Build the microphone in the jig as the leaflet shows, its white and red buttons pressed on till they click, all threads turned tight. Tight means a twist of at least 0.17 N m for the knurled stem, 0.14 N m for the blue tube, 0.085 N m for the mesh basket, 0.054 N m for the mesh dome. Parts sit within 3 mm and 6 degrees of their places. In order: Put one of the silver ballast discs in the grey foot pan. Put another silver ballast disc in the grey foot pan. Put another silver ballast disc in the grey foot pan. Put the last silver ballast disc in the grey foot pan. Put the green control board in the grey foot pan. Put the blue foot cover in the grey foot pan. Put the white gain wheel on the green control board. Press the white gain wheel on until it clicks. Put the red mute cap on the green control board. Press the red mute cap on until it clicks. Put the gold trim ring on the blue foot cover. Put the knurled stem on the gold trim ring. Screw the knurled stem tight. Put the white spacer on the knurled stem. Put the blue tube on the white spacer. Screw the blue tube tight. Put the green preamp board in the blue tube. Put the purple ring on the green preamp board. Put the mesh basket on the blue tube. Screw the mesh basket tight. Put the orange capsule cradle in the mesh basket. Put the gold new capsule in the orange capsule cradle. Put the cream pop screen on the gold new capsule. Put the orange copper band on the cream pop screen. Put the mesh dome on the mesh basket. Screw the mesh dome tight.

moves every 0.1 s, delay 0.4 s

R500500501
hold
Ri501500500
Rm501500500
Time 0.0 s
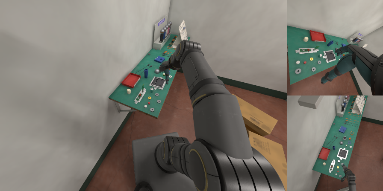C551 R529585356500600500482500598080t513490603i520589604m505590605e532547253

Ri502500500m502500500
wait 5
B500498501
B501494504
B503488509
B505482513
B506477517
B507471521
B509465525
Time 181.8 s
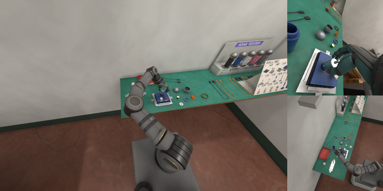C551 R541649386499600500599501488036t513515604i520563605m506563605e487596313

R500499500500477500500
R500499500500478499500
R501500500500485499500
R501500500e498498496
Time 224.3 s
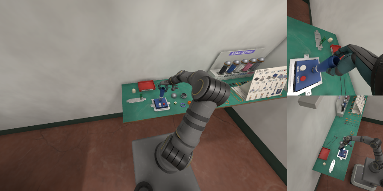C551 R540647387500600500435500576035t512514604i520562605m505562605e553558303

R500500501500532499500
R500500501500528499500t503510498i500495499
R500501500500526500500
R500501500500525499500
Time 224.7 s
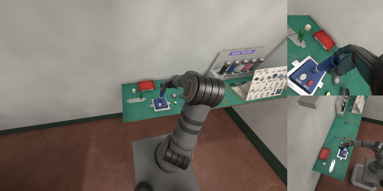C551 R540647386500600500490500600035t512515604i520562605m505562605e540552299

R500501501500525499500
R500500501500527499500
R500500501499529499500
R500500501499535499500
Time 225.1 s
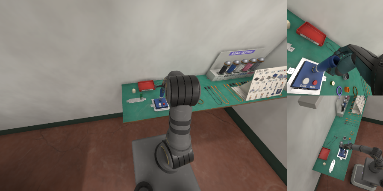C551 R541647386499600500526500597035t513515604i520563605m505562605e524553299

R500500501499540498500
R500499501500548498500e444555511
R500499501500555499500
R500500501500559499500
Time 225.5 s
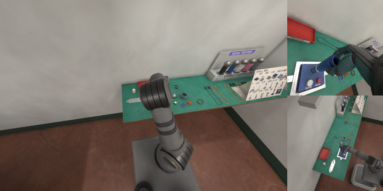C551 R541647386499600500560501580035t513515604i520562605m505562605e505560300

R501500500500559499500
R501500500500555499500
R501500499500549500500
R501500499500538500500
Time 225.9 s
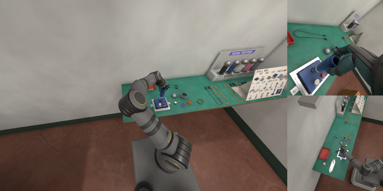C551 R541646386500600500597500526035t513515604i520562605m505562605e489580306

R501500500499527501500
R501500500499515501500
Rt500510499
hold
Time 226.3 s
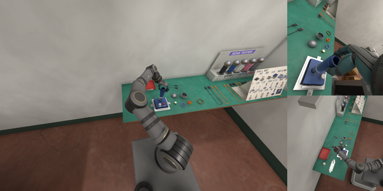C551 R540647386501600501593499463035t513515604i520562605m505562605e494591318

hold
hold
hold
R502500500
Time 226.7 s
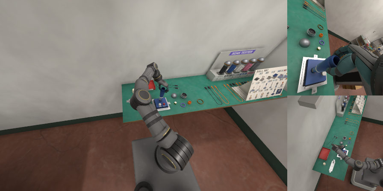C551 R541647386500600500587500451035t513515604i520562605m505562605e497592321

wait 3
Rt501505500i500498500m500498500
R501500500500498500500t500501500i500501500m500501500
R502500500500492500500t500499500
R502500501500484500500t500499500i500502500m500502500
R501500500500472500500t500498500i500502500m500502500
R500500500500461500500t500498500i500503500m500503500e478483472
R500499500500450500500t500495500i500506500m500507500
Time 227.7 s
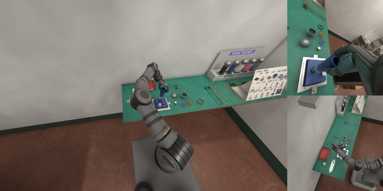C551 R541647386500600500588500453037t513513605i520563605m505562606e496592320

R501499500500443500500t500497500
R501499500500440500500m500504500
R500500500500440499500
R500501501501446499500
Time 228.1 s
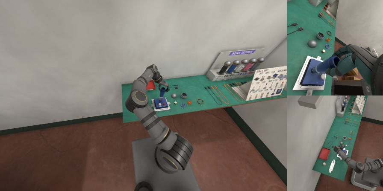C551 R541647386500600500600500490042t513511605i520565605m505565606e490585311

R501501501501453500500
R501499501501460500500
R501498501500466500500
R500498501500471500500
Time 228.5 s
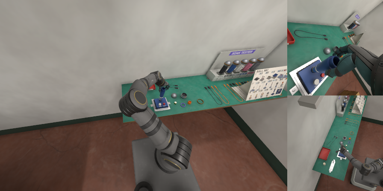C551 R541647386500600499579501561049t513508605i520570605m505570606e496567301

R500499501500474500500
R500498501500475501500
R500499501500474501500
R500498501500473501500
